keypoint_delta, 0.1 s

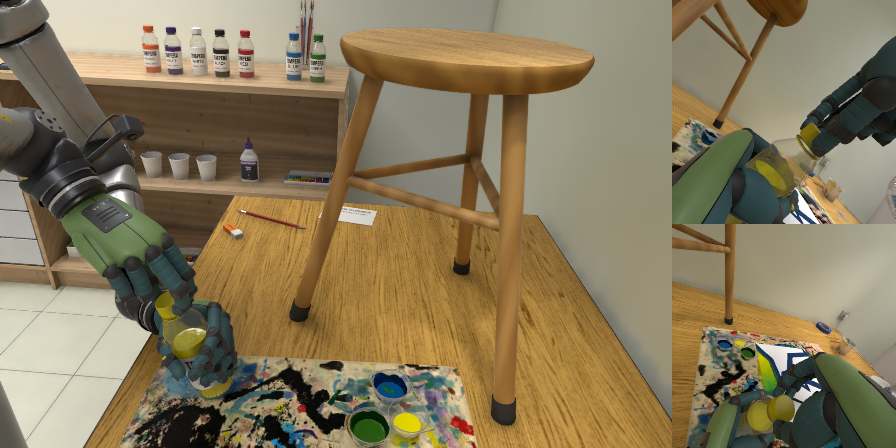R -178 346 443, 26 96 5, 78 -18 -59, 22, tips 8 28 123, 25 63 125, 7 68 125, -10 43 56, -22 42 51. L -150 418 406, 18 4 -98, -94 31 -16, 4, tips 16 -31 122, 20 -56 124, 5 -44 121, -12 -51 120, -28 -64 109. Camera 526, 2 48 88, 100 -4 0

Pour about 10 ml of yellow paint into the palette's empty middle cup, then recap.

R500500501495501502503499497t500499500i500502500m500500500r500499500l500500500 L501500501506496500498499499t503471489i501516494m500501499r500501500l501501500
